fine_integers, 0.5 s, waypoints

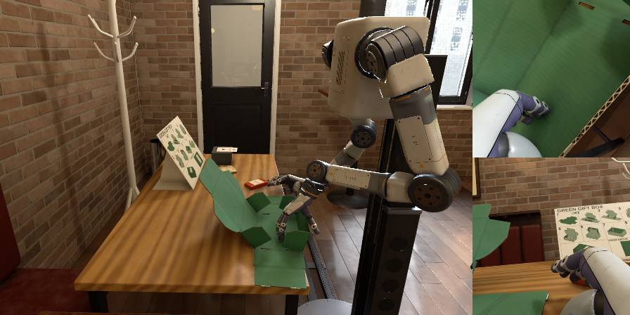R 249 -263 814, 68 60 -42, 70 -36 62, 96, tips 15 -12 123, 21 103 125, 4 106 125, -13 107 121, -27 101 104. L 227 84 830, -18 29 -94, -95 19 25, 96, tips 15 13 123, 20 -105 124, 5 -107 125, -13 -107 122, -28 -104 102. Base. Camera 417 995 1413, 2 -94 -33, -100 -2 0
24938,-26309,81445,19469,17697,16790,9600,1493,-1212,12303,2051,10320,12503,409,10587,12539,-1253,10674,12140,-2745,10096,10405,22739,8360,83016,-19020,23904,5427,9600,1465,1346,12255,1986,-10499,12438,498,-10696,12543,-1291,-10678,12155,-2761,-10443,10211,0,0,0

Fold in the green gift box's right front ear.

25326,-26459,81415,19765,16969,16618,9600,1499,-1130,12343,2095,10537,12451,416,10518,12555,-1236,10647,12127,-2822,10426,10166,22770,8522,81918,-19043,24106,6143,8799,1559,56,12618,2146,-9616,12680,422,-10286,12591,-1291,-9878,12155,-2761,-9843,10510,4,11,0
